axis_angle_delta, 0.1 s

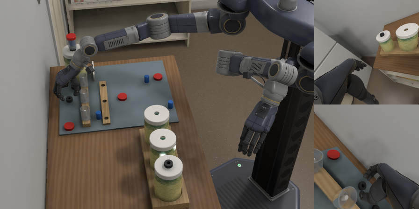R 702 -480 905, 0 0 -100, 99 -16 0, 40, tips 15 20 124, 24 74 126, 6 74 125, -10 40 66, -21 39 60. L 355 237 1084, 0 0 -100, -94 -34 0, 96, tips 15 12 123, 21 -106 124, 4 -106 125, -13 -107 122, -28 -104 102. Base. Camera 1152 930 2158, -39 -63 -67, -84 54 0

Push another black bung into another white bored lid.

right position: 0.0 0.0 -0.8; gripper: 4.0; thumb: 0.0 0.0 0.0; index: 0.0 0.1 -0.1; middle: 0.0 0.0 0.0; ring: 0.0 -0.1 0.0; little: 0.0 0.0 -0.1
left position: 0.0 0.0 0.0
base: 0.0 0.0 0.0
